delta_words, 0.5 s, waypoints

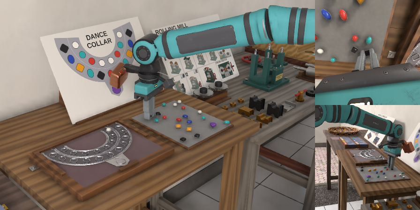R -23 607 1211, 0 100 0, -47 0 -88, 14. Camera 1450, 0 43 90, 100 -1 0

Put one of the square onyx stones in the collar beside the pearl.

R right 1 up 20 close 14
